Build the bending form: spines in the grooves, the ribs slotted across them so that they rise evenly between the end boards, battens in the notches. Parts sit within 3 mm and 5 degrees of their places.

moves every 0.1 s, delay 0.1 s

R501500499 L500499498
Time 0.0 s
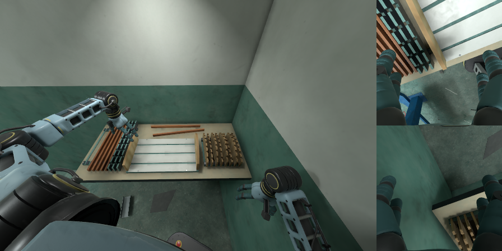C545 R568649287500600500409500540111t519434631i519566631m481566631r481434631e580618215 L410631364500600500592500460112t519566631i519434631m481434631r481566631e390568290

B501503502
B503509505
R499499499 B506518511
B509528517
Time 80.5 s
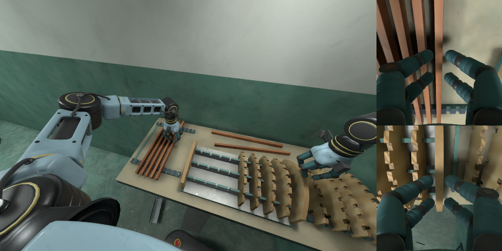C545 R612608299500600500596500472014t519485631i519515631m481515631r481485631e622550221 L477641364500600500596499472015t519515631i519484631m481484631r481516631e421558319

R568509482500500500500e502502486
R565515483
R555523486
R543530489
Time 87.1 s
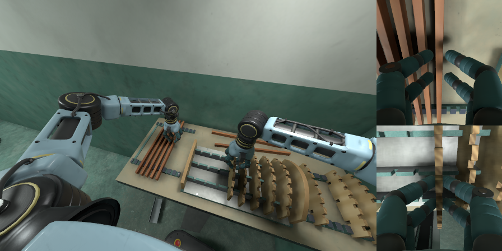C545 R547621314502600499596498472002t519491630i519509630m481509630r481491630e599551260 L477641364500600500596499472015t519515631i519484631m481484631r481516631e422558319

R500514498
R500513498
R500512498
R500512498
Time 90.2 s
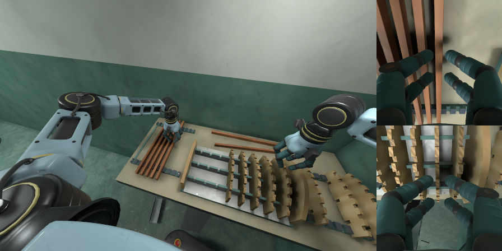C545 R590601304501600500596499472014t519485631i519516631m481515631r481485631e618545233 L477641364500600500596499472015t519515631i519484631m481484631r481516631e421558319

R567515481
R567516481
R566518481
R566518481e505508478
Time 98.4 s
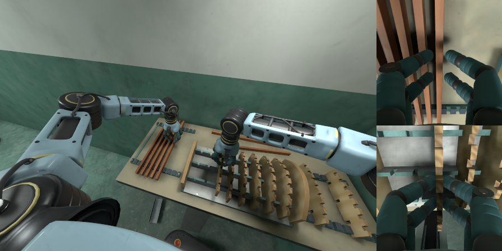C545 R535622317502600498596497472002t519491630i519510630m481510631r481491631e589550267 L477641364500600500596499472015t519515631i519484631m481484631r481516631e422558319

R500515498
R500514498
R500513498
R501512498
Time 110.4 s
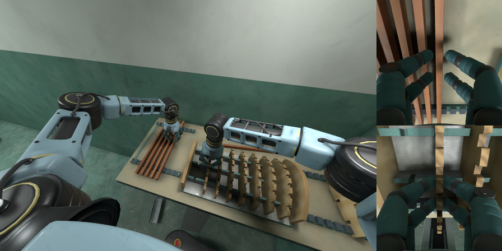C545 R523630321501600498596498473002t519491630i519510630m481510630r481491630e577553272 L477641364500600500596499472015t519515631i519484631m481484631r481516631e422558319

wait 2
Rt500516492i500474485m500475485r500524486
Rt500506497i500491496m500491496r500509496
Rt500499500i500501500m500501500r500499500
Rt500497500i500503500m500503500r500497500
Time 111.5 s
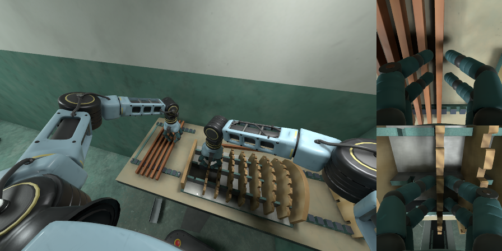C545 R523632321501600498596498473010t519487630i519514631m481514630r481487630e577554272 L477641364500600500596499472015t519515631i519484631m481484631r481516631e422558319

R501493499t500498501r500498501
R502486499t500498501m500501501
R506475497m500501501
R514466495r500499500
R530464491i500501501
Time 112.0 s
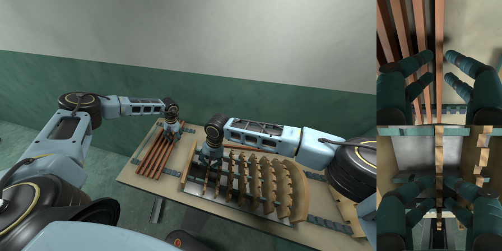C545 R524627321501600499596498473014t519485631i519515631m481515631r481485631e580551271 L477641364501600500596499472015t519515631i519484631m481484631r481516631e422558319

R546468487e539480479
R559476483e545482473
R565483482500500500500
R567488481
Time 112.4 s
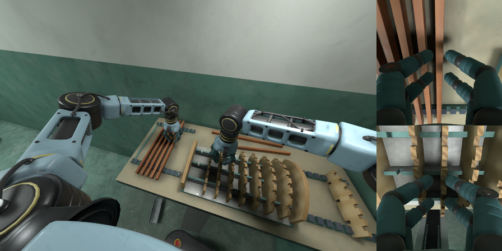C545 R539617317501600499596499473015t519485631i519516631m481515631r481484631e594544264 L477641364501600500596499472015t519515631i519484631m481484631r481516631e422558319

R568490481
R568491481
R569491480e535497460
R569491480e532497458
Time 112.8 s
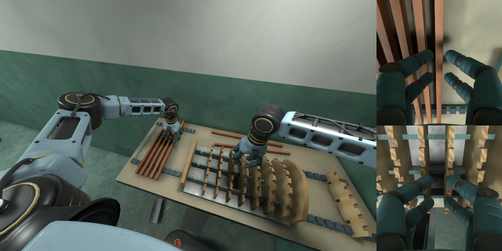C545 R560613312501600499596499473015t519485631i519516632m481515631r481484631e607543251 L477641364501600500596499472015t519515631i519484631m481484631r481516631e421558319

R569491480500501500500e528498458
R568492481e524500459
R568492481
R568491481
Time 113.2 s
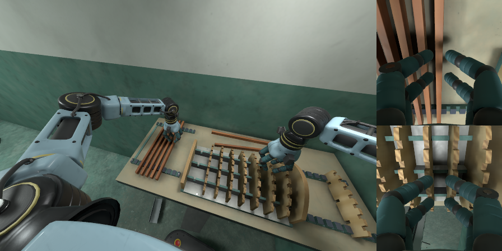C545 R582611306500600500596500472015t519485631i519516632m481515631r481484631e616543236 L477641364500600500596499472015t519515631i519484631m481484631r481516631e421558319

R568491481
R568491481
R568491481
R567492481500500500500e506501475
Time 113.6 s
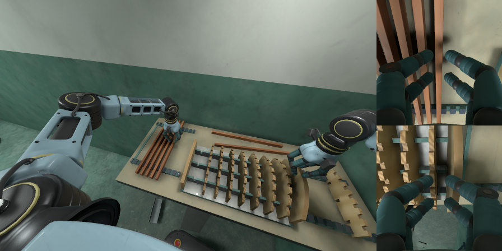C545 R602608301500600500596500472015t519485631i519516632m481515631r481484631e620544227 L477641364500600500596499472015t519515631i519484631m481484631r481516631e421558319

R567493481
R567496481
R567499481
R567505481
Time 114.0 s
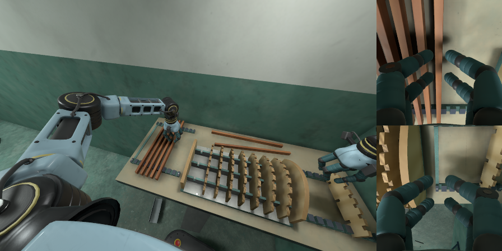C545 R624606296499600500596501472015t519485631i519516632m481515631r481484631e622545219 L477640364500600500596499472015t519515631i519484631m481484631r481516631e421558319

R566512482
R561523483
R555533485e499510509
R542540488
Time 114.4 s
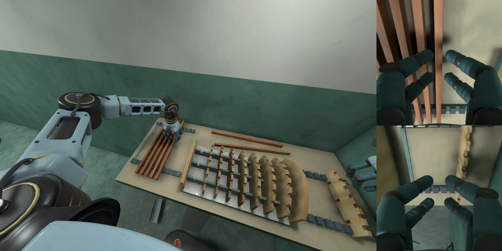C545 R648610290499600500596501472015t519485631i519516632m481515631r481484631e623549218 L477640365500600500596500472015t519515631i519484631m481484631r481516631e421557319

R529543491
R516538495
R507530497
R502518499
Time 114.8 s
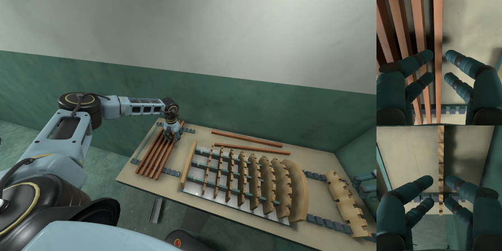C545 R657624287499600499596501472015t519485631i519516632m481515631r481484631e622553221 L477641364500600500596500472015t519515631i519484631m481484631r481516631e421558319

hold
hold
hold
hold
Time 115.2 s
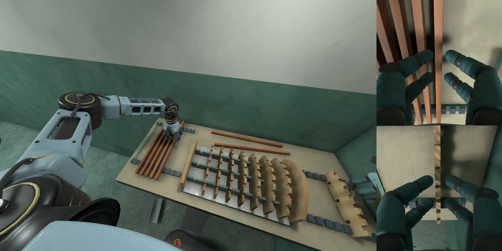C545 R658627287500600500596500472015t519485631i519516632m481515631r481484631e622554222 L477641364500600500596500472015t519515631i519484631m481484631r481516631e421558319

hold
hold
R497499500
hold
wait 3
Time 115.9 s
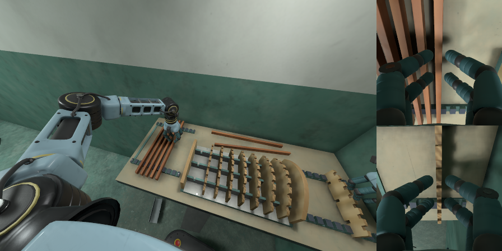C545 R658627287500600500596500472015t519485631i519516632m481515631r481484631e622554221 L477641364500600500596500472015t519515631i519484631m481484631r481516631e421558319

R499507499
R499515499
R498520499
R499520499501500500500t500506500i500494500m500494500r500504501
R498516499
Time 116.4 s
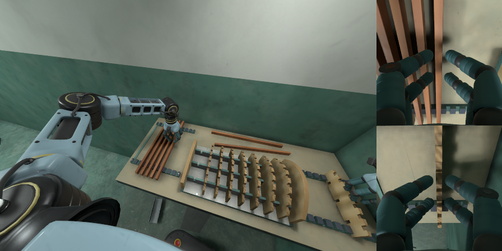C545 R658631287500600499596500472015t519485631i519516632m481515631r481484631e622555222 L477641364500600500596500472015t519515631i519484631m481484631r481516631e421558319

R499510499t500506500i500494500m500494500r500505500
Rt500501500i500494500r500506500
R499501499i500499499m500499499r500506499
R499499499t500507497i500491496m500491496r500508497
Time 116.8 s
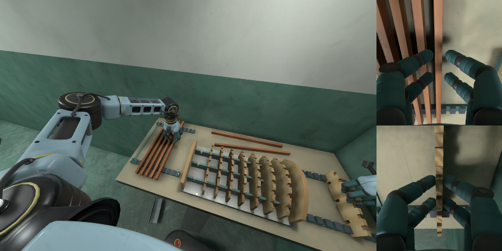C545 R657635287500600500596500472006t519489632i519511632m481511632r481488632e622557223 L477641364500600500596500472015t519515631i519484631m481484631r481516631e421558319

R499498499t500516492i500478488m500478488r500520489
R499492499t500523487i500467478m500466478r500531479
R499484499t500524486i500464476m500464476r500533477
R498471499t500523487i500465476m500465476r500532478
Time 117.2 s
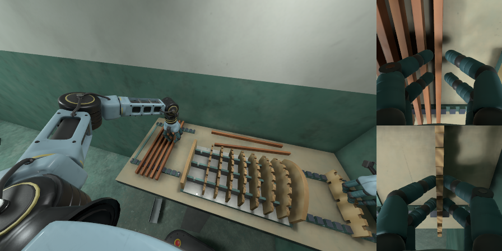C545 R657634287500600500596500472002t519491630i519510631m481510631r481491631e622557222 L477641364500600500596500472015t519515631i519484631m481484631r481516631e421558319

R497459499e500484496
R492446501e501479494
R486438502
R475436505
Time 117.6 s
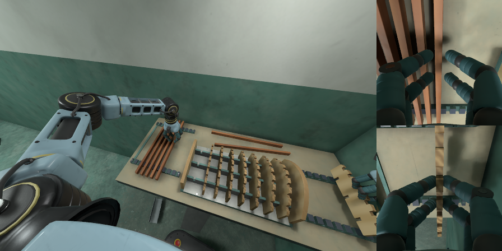C545 R656618288500600501596500472002t519491630i519510631m481510631r481491631e622551219 L477641364500600500596500472015t519515631i519484631m481484631r481516631e421558319

R465439507
R454447511
R446455513499500500500
R439464515e497485506
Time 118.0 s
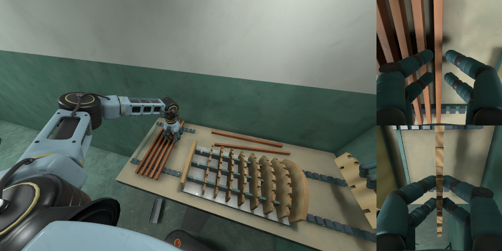C545 R645602291500600501596500472002t519491630i519510631m481510631r481491631e622546216 L477640364500600500596500472015t519515631i519484631m481484631r481516631e421558319

R434472516e496485510
R431480517
R429487517
R429492517
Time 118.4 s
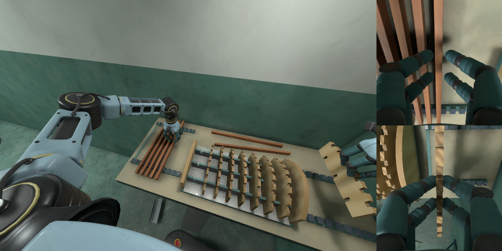C545 R622593297501600500596499472002t519491630i519510631m481510631r481491631e621541219 L477640364500600500596500472015t519515631i519484631m481484631r481516631e421558319

R428496517
R428499517e490491531
R428503517e488490533
R428505517500500500500
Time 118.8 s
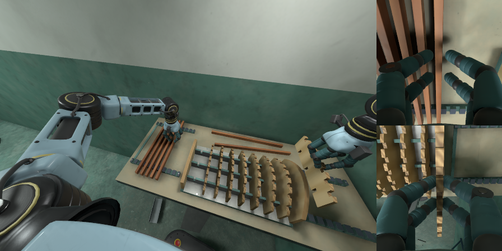C545 R602592302501600500596499472002t519491630i519510631m481510631r481491631e619539225 L477640364500600500596500472015t519515631i519484631m481484631r481516631e421558319

R428507517
R428508517
R428508517
R428509517e471496544
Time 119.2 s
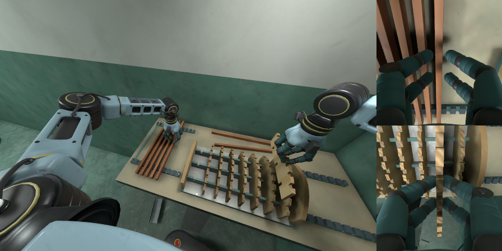C545 R579595307502600500596498472002t519491630i519510631m481510631r481491631e614537237 L477641364500600500596500472015t519515631i519484631m481484631r481516631e421558319

R428509517e467496544
R428509517e463498544
R429509517e459500543
R429509517
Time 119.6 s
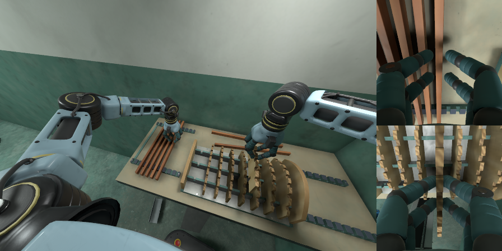C545 R554598314502600499596498472002t519491630i519510631m481510631r481491631e601535255 L477641364500600500596500472015t519515631i519484631m481484631r481516631e422558319

R429510516
R429513516
R430516516
R433523515e444515530
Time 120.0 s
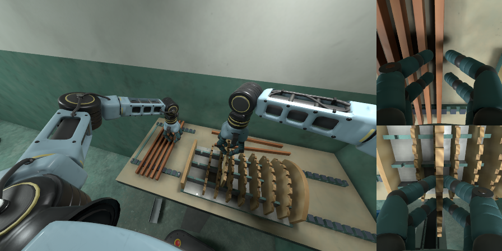C545 R534601319502600499596498472002t519491630i519510631m481510631r481491631e590536264 L477641364500600500596499472015t519515631i519484631m481484631r481516631e422558319

R438530514501500500500e444518525
R450538511e452522519
R463541508t500522488e462525514
R478537504e476521508
